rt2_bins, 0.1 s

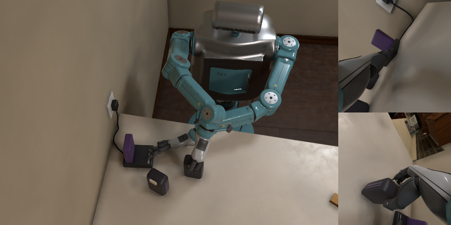R 693 -133 1063, -6 -29 -96, 99 -16 -2, 60, tips 14 9 124, 23 84 126, 5 85 125. L 609 -235 930, 35 -27 -90, -33 86 -39, 31, tips 56 -104 75, 27 -145 94, 4 -154 102. Camera 1391 -99 2321, -59 -10 -80, -12 99 -3

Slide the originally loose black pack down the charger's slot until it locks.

0 128 128 129 128 128 128 85 128 128 128 128 128 128 128 128 128 128 128 128 128 128 128 214 128 128 128 128 128 128 128 128 128
